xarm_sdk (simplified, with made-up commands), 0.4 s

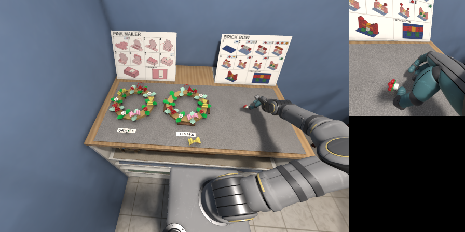R 542 -248 907, 33 38 -86, 75 -67 -1, 23, tips 13 15 90, 13 64 91, 5 37 61. Base. Camera 12 162 1503, 58 3 -81, 6 -100 0
arm.set_servo_cartesian([542.2, -247.8, 906.9, -179.4, -30.6, 47.9])
arm.set_gripper_position(242)
arm.move_thumb(12.9, 14.9, 90.2)
arm.move_index(13.4, 64.1, 90.8)
arm.move_middle(5.1, 36.9, 61.0)
base.move(0.0, 0.0, 0.0)

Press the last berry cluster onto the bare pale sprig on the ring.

arm.set_servo_cartesian([548.4, -242.0, 911.3, -179.8, 4.3, 51.9])
arm.set_gripper_position(212)
arm.move_thumb(13.0, 17.1, 89.5)
arm.move_index(13.5, 60.3, 90.3)
arm.move_middle(5.5, 36.8, 59.2)
base.move(0.0, -0.2, 0.0)
